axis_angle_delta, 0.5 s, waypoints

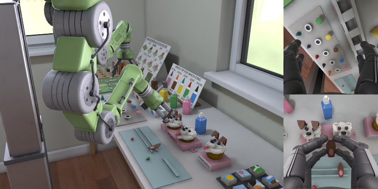R 436 42 124, 63 -1 -78, -1 -100 0, 9, tips 19 -12 145, 18 12 145, -18 18 146, -18 -17 146. L 415 539 167, 0 0 -100, 86 -50 0, 126, tips 18 74 147, 18 -74 147, -18 -74 147, -18 74 147. Base. Camera -33 -890 639, 33 87 -37, 93 -36 -2

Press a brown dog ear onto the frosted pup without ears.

right position: 4.5 -1.3 0.0; rotation: 0.00 -1.00 0.01 25.5; thumb: 0.0 0.0 0.0; index: 0.0 0.0 0.0; middle: 0.0 -0.6 -0.2; ring: 0.0 0.7 -0.2
left position: 0.0 0.0 0.0
base: 0.0 0.0 0.0
